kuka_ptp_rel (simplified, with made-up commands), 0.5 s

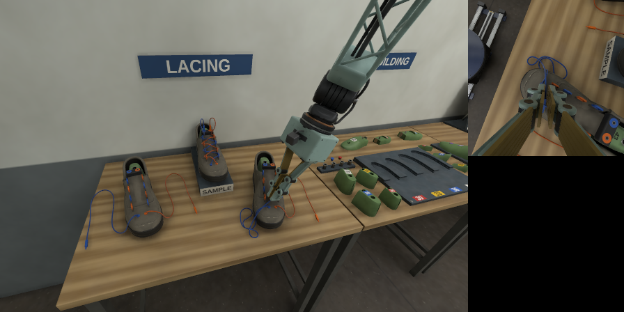R joints 17 40 108 29 41 -141, 737 -106 108, 0 33 -94, 98 16 6, 5. Torso joints 162. Camera 305 176 585, 79 -25 -56, -28 -96 3

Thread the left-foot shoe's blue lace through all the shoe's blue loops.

PTP_REL {A1 -4.72, A2 -1.96, A3 3.32, A4 -13.44, A5 -9.20, A6 14.97}
GRIP(0.2)
